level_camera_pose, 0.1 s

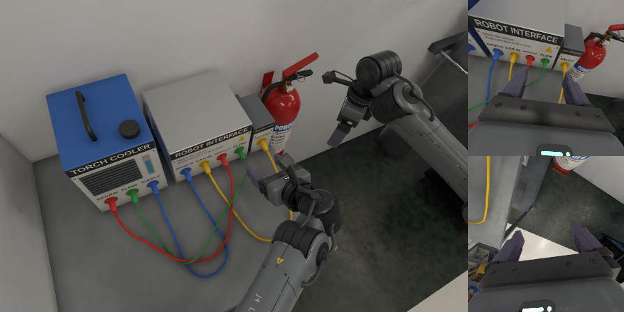R 324 624 470, -3 100 -1, 46 2 89, 94. L 112 618 342, -38 54 75, 89 -1 45, 70. Base. Camera 774, 5 86 51, 100 -6 0
R581656367497600499546502589094 L528655336462554575589499545070 B500500500

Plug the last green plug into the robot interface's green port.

L530651332462554575589499545070
